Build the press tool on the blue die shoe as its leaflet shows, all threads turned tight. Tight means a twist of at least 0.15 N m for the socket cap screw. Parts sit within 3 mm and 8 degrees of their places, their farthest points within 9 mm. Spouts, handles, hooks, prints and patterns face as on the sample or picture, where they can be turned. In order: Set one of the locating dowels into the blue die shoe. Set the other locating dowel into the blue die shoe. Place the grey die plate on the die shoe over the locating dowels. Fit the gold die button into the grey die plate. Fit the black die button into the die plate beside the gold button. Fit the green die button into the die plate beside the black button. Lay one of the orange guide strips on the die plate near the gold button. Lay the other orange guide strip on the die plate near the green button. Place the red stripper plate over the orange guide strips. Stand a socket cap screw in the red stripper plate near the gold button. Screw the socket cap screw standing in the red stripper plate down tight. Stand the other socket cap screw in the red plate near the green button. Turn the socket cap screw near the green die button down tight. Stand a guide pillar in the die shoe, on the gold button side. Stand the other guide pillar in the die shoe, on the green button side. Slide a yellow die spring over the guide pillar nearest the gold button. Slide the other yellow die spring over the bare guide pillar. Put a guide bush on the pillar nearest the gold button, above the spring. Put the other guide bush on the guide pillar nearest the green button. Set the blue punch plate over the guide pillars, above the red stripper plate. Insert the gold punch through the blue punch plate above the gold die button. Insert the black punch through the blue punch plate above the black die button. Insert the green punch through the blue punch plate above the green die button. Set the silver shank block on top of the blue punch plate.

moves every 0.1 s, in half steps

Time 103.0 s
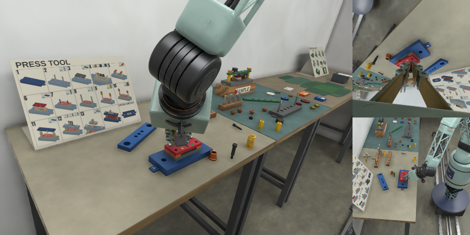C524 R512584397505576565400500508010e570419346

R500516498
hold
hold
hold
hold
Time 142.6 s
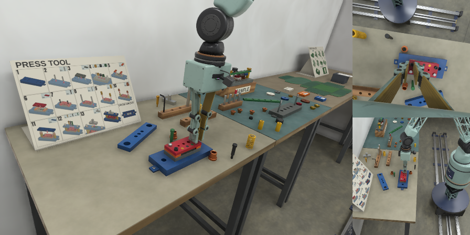C524 R529590420499600499426499433017e592409390

R478504503
R506502473
R530498457
R536498469
R522500497
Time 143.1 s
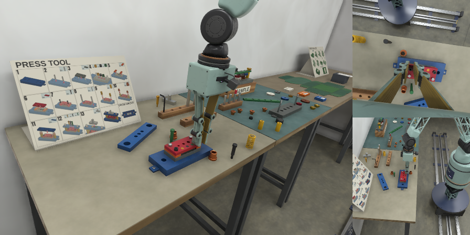C524 R532591415500600501426500433017e592408388

R492500529
R467500543
R464502531
R478502503
R508500471
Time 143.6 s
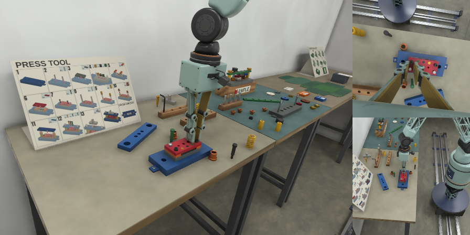C524 R527591420500600500426500433017e590411391

R530500457
R528498468
R511502494
hold
R501500504
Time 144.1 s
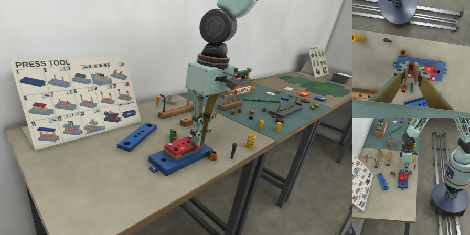C524 R531591416500600501425500433016e592409388

hold
hold
R500500500500500500483
hold
hold
hold
